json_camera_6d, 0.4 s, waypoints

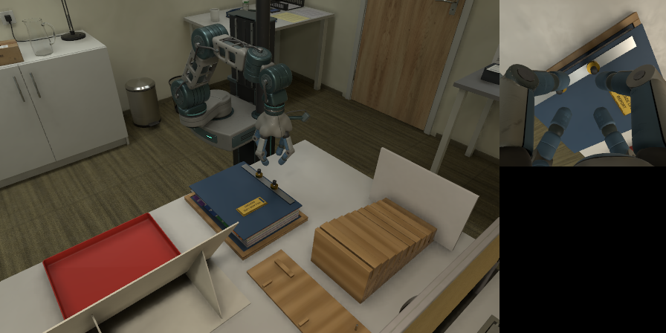R 73 -34 1159, 1 80 59, -64 46 -62, 50, tips 0 -35 158, 34 0 158, 0 34 158, -34 0 158. Base. Camera 1597, -1 -81 -59
{"arm": {"position": [0.073, -0.034, 1.159], "rotation": [0.768, 0.377, -0.519, -0.641, 0.459, -0.615], "gripper": 0.050, "thumb": [0.000, -0.035, 0.158], "index": [0.034, 0.000, 0.158], "middle": [0.000, 0.034, 0.158], "ring": [-0.034, 0.000, 0.158]}, "base": [0.000, 0.000, 0.000]}

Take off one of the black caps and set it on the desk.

{"arm": {"position": [0.061, -0.031, 1.176], "rotation": [0.768, 0.376, -0.518, -0.640, 0.460, -0.615], "gripper": 0.039, "thumb": [0.000, -0.030, 0.158], "index": [0.029, 0.000, 0.158], "middle": [0.000, 0.029, 0.158], "ring": [-0.029, 0.000, 0.158]}, "base": [0.000, 0.000, 0.000]}
